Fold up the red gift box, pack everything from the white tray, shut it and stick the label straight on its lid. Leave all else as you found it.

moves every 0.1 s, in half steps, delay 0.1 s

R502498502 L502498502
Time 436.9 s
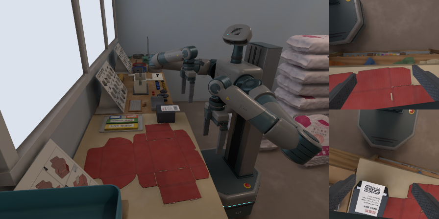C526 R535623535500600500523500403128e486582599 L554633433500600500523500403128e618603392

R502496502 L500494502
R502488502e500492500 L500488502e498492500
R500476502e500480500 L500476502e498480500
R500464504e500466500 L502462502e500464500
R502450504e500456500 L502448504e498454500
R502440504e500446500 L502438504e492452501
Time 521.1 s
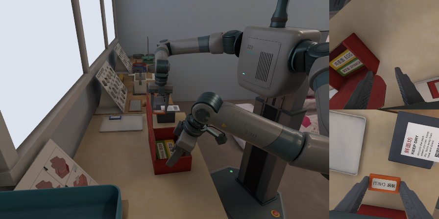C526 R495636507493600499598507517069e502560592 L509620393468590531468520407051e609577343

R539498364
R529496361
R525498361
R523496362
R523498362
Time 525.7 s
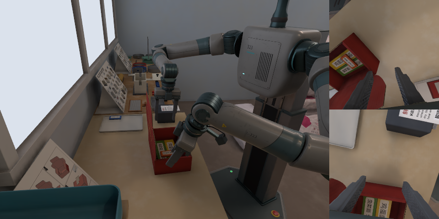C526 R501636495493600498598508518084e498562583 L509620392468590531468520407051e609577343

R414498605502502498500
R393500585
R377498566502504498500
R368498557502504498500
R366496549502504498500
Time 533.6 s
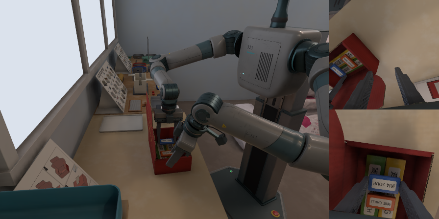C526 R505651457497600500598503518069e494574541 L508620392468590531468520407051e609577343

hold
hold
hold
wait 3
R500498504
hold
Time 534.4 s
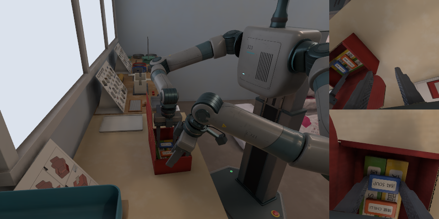C526 R504655457497600499598504517069e495577541 L509620392468590531468520407051e609577343

hold
hold
hold
R502498502500500500515
hold
hold
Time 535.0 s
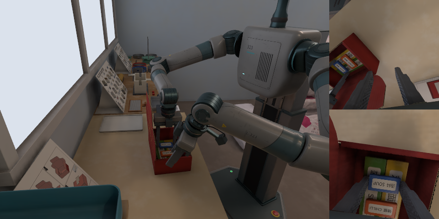C526 R504655458497600499598504517085e495576542 L509620392468590531468520407051e609577343

hold
R502480502 L502494504500508500500
R504446502500500502500 L502486506498522504500
R504412504498500504500 L503480508497536506500
R507392507 L505476508495544508500
R503392518494500502500 L505474510495546508500
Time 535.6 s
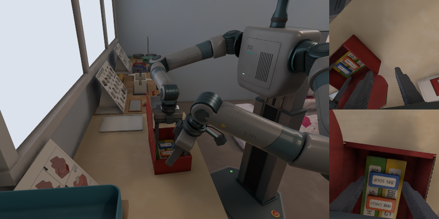C526 R504649457496600499598505517084e494573542 L509619393469589533460519411051e608576343

R497398534490500501500e486444553 L505474510497546510500
R489410555484500497500 L505474508497546508500
R482422570479498494500 L507474509497546508500
R479432580475498490500 L507474509495546508500
R475438584473498490500 L507474509495546510500
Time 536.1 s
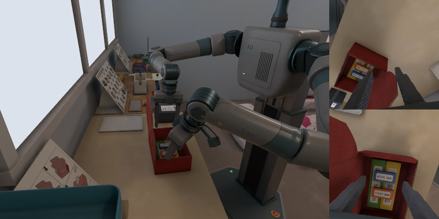C526 R503629465495599491598506517084e491563555 L510614394476589540432514428051e605574343

R475438586473500490500 L505474508495546510500
R475438586473500490500 L507474507497546508500
R475438584473500490500 L506476505497546508500
R475438584471498490500 L506476505497546508500
R475436584471498490500 L506476505495546508500
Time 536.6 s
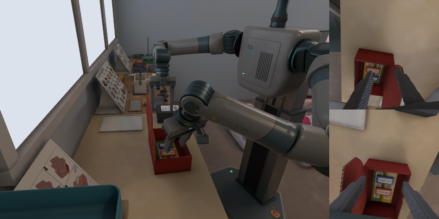C526 R498617482502596472599503517084e498558585 L511609395484589544412507454051e601571344

R475436584473498490500 L507476507495546508500
R480446570477500492500 L506478505497538508500
R488466543486500495500
L504494500500510502500
hold
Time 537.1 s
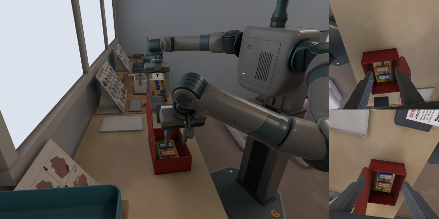C526 R493605497508589456598500517084e511554609 L511605397492589545402500481051e597569346

R502498500
hold
hold
hold
R504498500 L504498502
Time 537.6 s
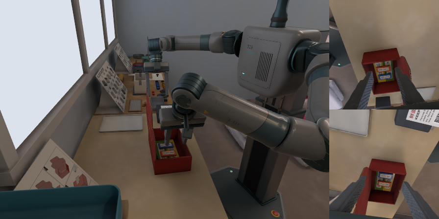C526 R493605498508589455598500518084e511553609 L511605396492589545402500482051e596569346

hold
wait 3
R502498496 L502498498 B499501499
R499498492500498500500 L504498496 B498502497
R495498488 L503496492500498500500 B497503495
R491498485500496500500 L505496488500496500500 B496504492
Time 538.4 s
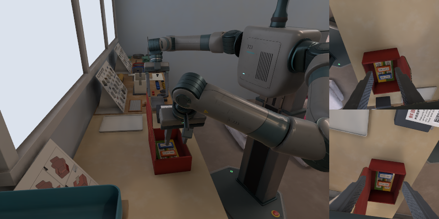C526 R493605498508589455598500517084e512554609 L512605397492589545402500482051e596569346

R486498481500496500500 L503498484500494500500 B495505490
R482498475500494500500 L504498480500494500500 B494506487
R480498472500492500500e475500466 L504498476500492500500 B492507485
R475498468500492502500 L506498473500492500500 B491508483
R475498464500490502500 L505498469500490500500 B490509482
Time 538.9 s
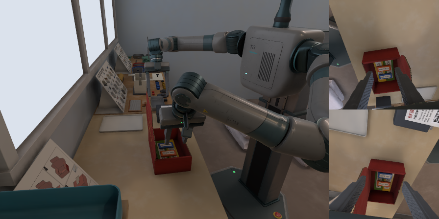C526 R494605498508589455598499517084e516554608 L511605397493589545402501483051e596568345

R471496460500490502500 L507498467500490500500 B490510480
R468498456500490500500 L505500465500490500500 B489511479
R466498455500490500500 L505500463500490500500 B489512478
R464498453500490500500 L505498461500488502500e519492486 B488512477
R464498451500488502500 L507498459500488502500 B488512475
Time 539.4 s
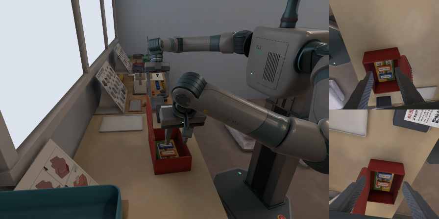C526 R494605498508589455598500517084e525555605 L512605397493589545401501483051e596568343

R464498451500488502500 L507498459498488502500 B488512475
R464498453500488502500 L507498459498488500500 B488512475
R462498451500488500500 L505498459500488500500 B487512476
R462498451500488500500 L505498461500488500500 B487512476
R464498453500488500500 L507496461500488500500 B488512477
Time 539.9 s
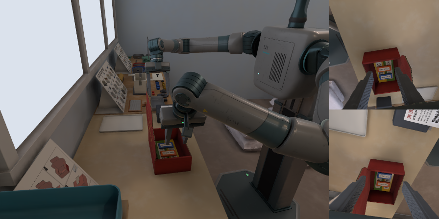C526 R494605498508589455598500517084e535556600 L512605397492589545401500483051e595567341

R464496453500490502500 L507498463500488500500 B489512477
R464498457500490502500 L505498463500488500500 B489511478
R466500459500490502500 L503500466500490500500 B489510479
R471498462500490502500 L503498470500490500500 B490510481
R475498466500492502500 L506496473500490500500 B491509483
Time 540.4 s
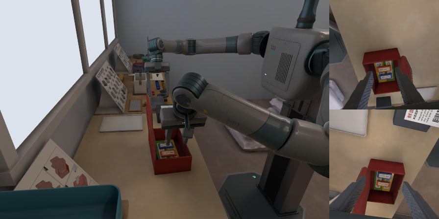C526 R494605498508589455598500518084e543557593 L512605397492589545402500483051e595566338

R477498468500494500500 L504498474500492500500 B492508485
R480498472500494500500 L504498478500494500500 B493506487
R482498479500494500500 L503498484500494500500 B495506488
R485498483 L503498488 B496504491
R489500489 L503498490 B497503493
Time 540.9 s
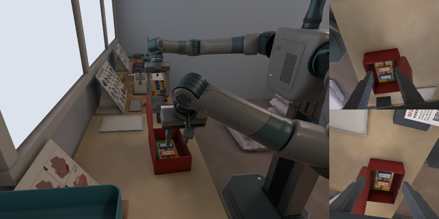C526 R494605497509589455598499518084e548556587 L512605396492589545402500482051e595566337

R493498491500498502500 L503498492500498500500 B497502496
hold
hold
hold
hold
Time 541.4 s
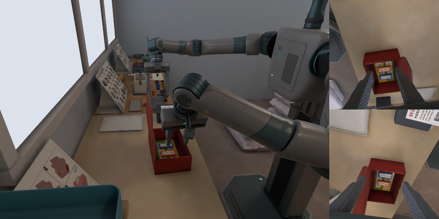C526 R494605497508589456598500518084e550556585 L513605396492589545402500482051e595566336

R467492487498500498466 L462490503504500500500
R433486471494500497500 L426484504506500500500
R412488457492500497500 L400488508508500499500
R416504451492500497500 L401504514508500499500
R446526452 L428526524
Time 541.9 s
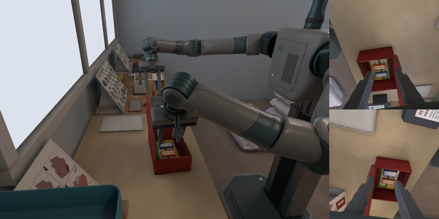C526 R485603493510588453598499518050e546555576 L503603396493588548402501482051e588565341

R476542458 L459542534
R499556462 L483554538
R507558467 L495558537
R508544475 L496542528
L499524516
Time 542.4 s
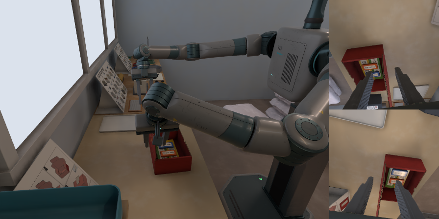C526 R479612484511587452598498519050e543559564 L493611402493586550402502482051e581569350

hold
hold
hold
hold
hold
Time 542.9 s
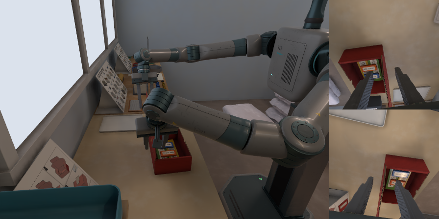C526 R479615483510587452598499518050e543561564 L493615404493587550402502482051e580571351

R500498502
R500498504 L500498504
hold
hold
hold
hold
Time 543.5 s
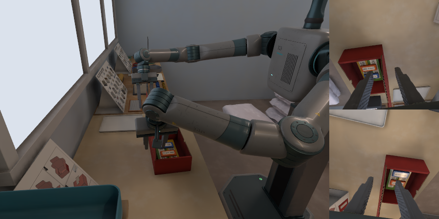C526 R479615483510587451598499518050e543561563 L493615404493587550402502482051e580571351

R502498502500500500460 L502498502500500500460
R502498502500500500460e497492492 L502498502500500500460
R502498502500500500460 L502498502500500500460
R502496502500500500482 L502498502500500500485
hold
hold
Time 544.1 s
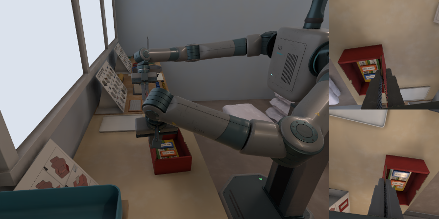C526 R479615483510587452598499518002e543560564 L493615404493586550402502482006e580571351

R506498501500508500500 L506498501500490500500
R512498501500524500500 L512498505500476500500
R518498502500538502500 L519498506500462500500e535510467
R524498502500546502500 L523498508500454500500
R524498500500550500500 L523498510500450500500
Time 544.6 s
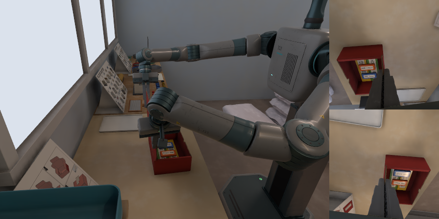C526 R480615483506587451600498508002e544561568 L494615404487587548404502472002e584572348

R524498498500550500500 L521498512500450498500
R522498498500550500500 L519498512500450498500
R522498496500550500500 L519498514500450498500
R522498494500550500500 L519498514500450498500
R522498494500550500500 L517496517500450496500
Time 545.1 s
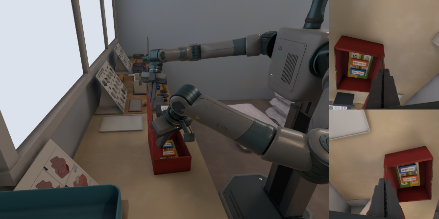C526 R484615483487587452596499473002e548562579 L498615406471587541420501440002e592573341

R521498492500550498500e500494504 L515496517500452496500
R519498490500550500500 L516498519500452496500
R521498490500548502500 L518498519500452500500
R525500490499548506500 L520500520498450504500
R527502490497550510500 L522502522499450508500
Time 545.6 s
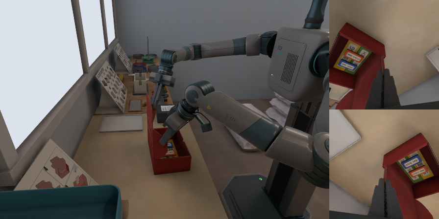C526 R488615481471587460581500441002e549561582 L501615409458587528445501416002e595575340

R527502490497550510500 L520502524499450510500
R525502488495550510500 L520502524501450508500
R523502486495550508500 L516502523501452508500
R521504484495550508500 L514504523503452508500
R521504484495550510500 L514504523503452510500
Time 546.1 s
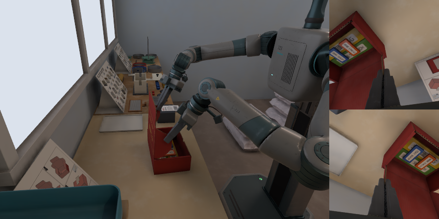C526 R493616478453584472555503417002e549566578 L504615414446583510478497402002e593580343

R519504484493548511500 L512504523503450510500
R517504485493548509500e489528441 L510504523505450510500e464532555
R515504485491548509500e491528437 L508504523505450510500
R515504483491550509500e490528431 L508504523507452509500
R517506487491544513500 L510506521505458514500
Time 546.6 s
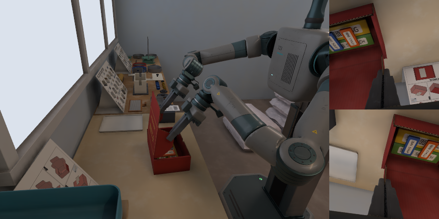C526 R496617474441579486523501403002e547572567 L506616418439579491514499401002e587588353

R519510492492532519500 L517510517504468520500
R524516500490520527500 L523516514500482526500
R528520504491510533500 L529522510497492532500
R531524507493504537500 L531524507495496535500
R529524508493502537500 L531526505495498535500
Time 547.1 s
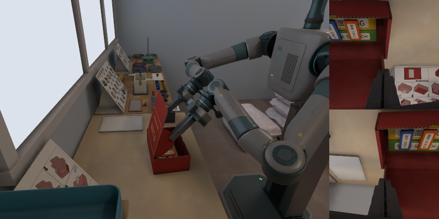C526 R500619473428569495502495400002e548580560 L509619421430569479533505406002e587596360

R523520506496500528500e519536508 L524522504496500526500
R514512505498502518500e510520503 L516514503497500516500
hold
hold
hold
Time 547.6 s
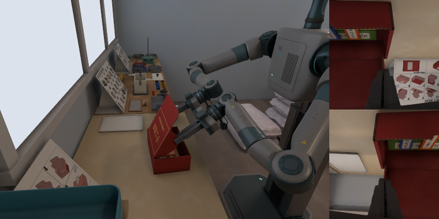C526 R504623473416555493503492400002e551587562 L513623422419554477532508406002e593602359

hold
R500496500500502500522
hold
hold
hold
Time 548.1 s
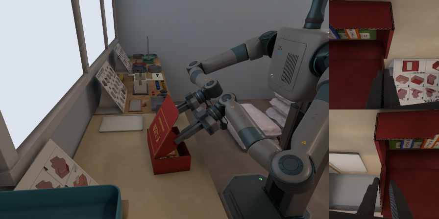C526 R504623474416555494503492400024e551587562 L513623422420554476533508406002e593602359

R506494501500498500500
R527476516502492496500
R545458534503484488500
R537450555502478478500
R510452567499474468500e508422616
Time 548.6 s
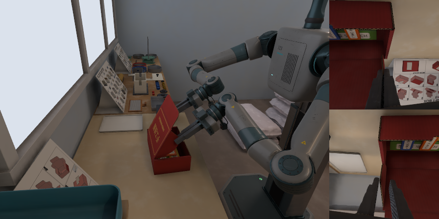C526 R508620476419558490507493401024e551585565 L513623422419554476533508406002e593602359

R483450556499478458500
R467440533500482452500
R458428507502488450500
R455420492504490448500
R456414480506492447500
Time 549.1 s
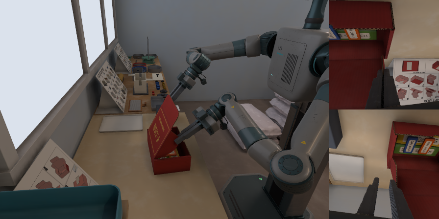C526 R503609484441579481518490402024e550568581 L513623422419554476533508406002e593603359

R459414469506494449500
R477424444508494453500
R495440414513496459500e457428369
R519460386516498471500
R531478371516498481500
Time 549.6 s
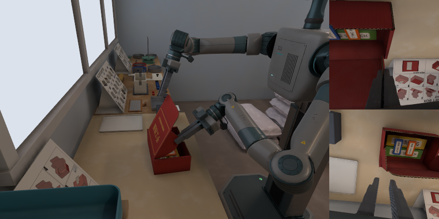C526 R497594474472595484518489402024e542551567 L513623422420554476533508406002e593603359

R543490364517500487500
R545496368517500489500
R551504391515500491500
R558514425
R559526463506500498500
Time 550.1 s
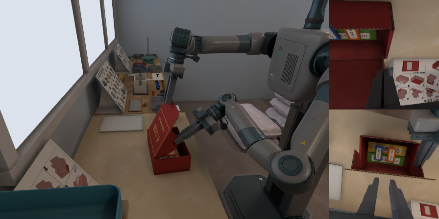C526 R505593448482598496518499402024e538544534 L513623422419554476533508406002e593603359

R555534491
R548544504
R543552508e501536514
R533560509e501534514
R525562508
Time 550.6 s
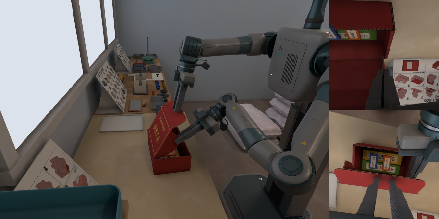C526 R515600446482598497518501402024e539548530 L513623422419553476533508406002e594603359

R516548505
hold
hold
R504504504
hold
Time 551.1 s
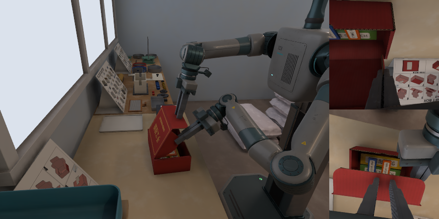C526 R517607446482598497518501402024e539552531 L513623422419554476533508406002e594603359

hold
L500498502502500498540
L500498502502500498540
L500498502502500498540
L502498502500500498519
L502498502
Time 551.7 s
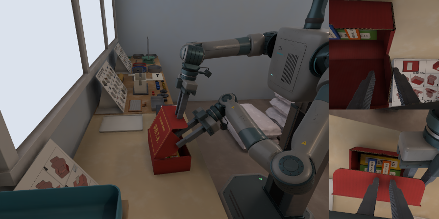C526 R517607446483598497518501402024e539552531 L513623422419554477533509406042e594603359

hold
L512506505498506494500
L531520507495516486500e510484475
L548530498496526476500
L554530475502528472500
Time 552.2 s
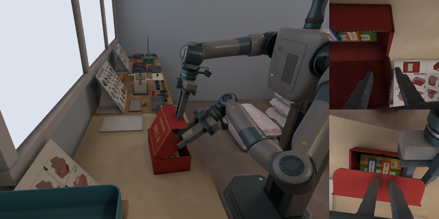C526 R517607446483598497518500402024e539552531 L514624422420557478530506405051e594602358

L547520444511522469500
L539508412523514468500
L516496404527508466500
L487486421525504462500
L457478447519504458500e481424469
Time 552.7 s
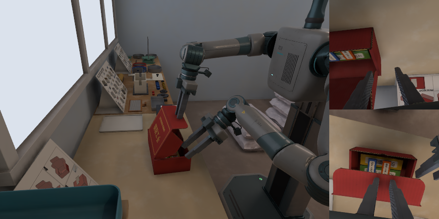C526 R517607446483598497518501402024e539552531 L523629411432573494518509402051e606591340

L437476471514506457500
L426474482512506455500
L425474488510506453500
L425472492510506453500
L425472494508506453500
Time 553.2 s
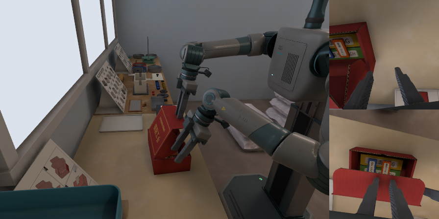C526 R517607446483598497518501402024e539552532 L511625402457590505518514403051e598578339

L430472508506506453500
L436472529504506453500
L449474562498506456500
L462476596493504458500
L474480619489502461500
